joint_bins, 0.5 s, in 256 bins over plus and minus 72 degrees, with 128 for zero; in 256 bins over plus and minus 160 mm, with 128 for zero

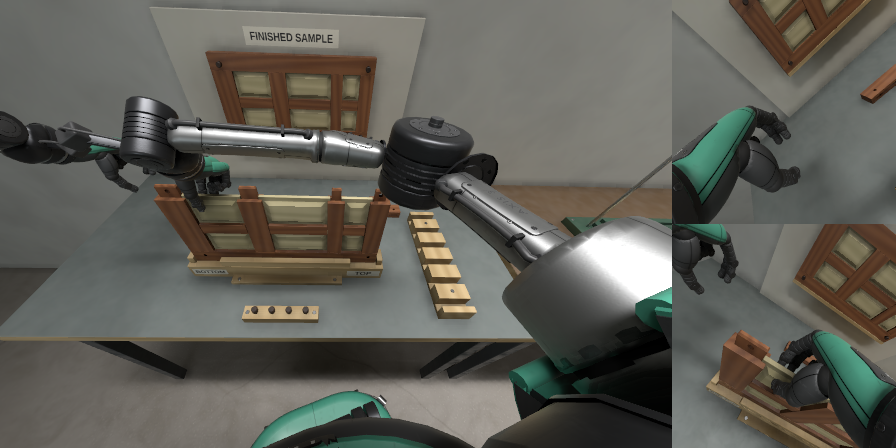R joints 92 4 -84 82 49 -87 93, 544 118 1009, 3 16 -99, 97 -24 -1, 13, tips 17 35 124, 22 63 125, 4 62 123, -10 40 66, -21 39 60. L joints 68 38 -41 63 71 -59 -20, 698 276 995, 17 -9 -98, -87 45 -19, 42, tips 15 -19 125, 24 -75 125, 6 -76 126, -10 -40 66, -22 -39 60. Torso joints 270. Base. Head -18 41. Camera 122 -26 1325, 65 -23 -72, -31 -95 3

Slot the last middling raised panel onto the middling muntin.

128 128 128 128 128 128 128 59 128 113 132 128 138 130 128 137 130 128 128 128 128 128 128 128 128 128 128 128 128 128 112 128 128 128 128 128 128 128 128 128 128 128 128 128 128 128 128 128 128 128 128 128
